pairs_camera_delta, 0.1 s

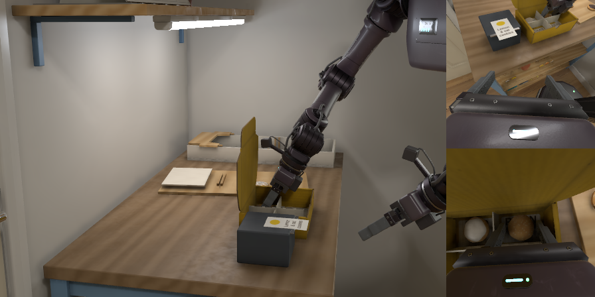R 113 149 1473, -48 82 31, 22 -23 95, 66. L 315 155 1114, -57 52 64, 67 -16 72, 110. Base. Camera 509, 0 -97 -23

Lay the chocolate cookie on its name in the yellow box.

R: position x=+0 y=+0 z=+0 rotation rx=+0.0 ry=+0.0 rz=+0.1 grip=-2 | L: position x=+0 y=+0 z=+0 rotation rx=-0.1 ry=+0.0 rz=+0.1 | base forward=+0 left=+0 turn_left=+0.0
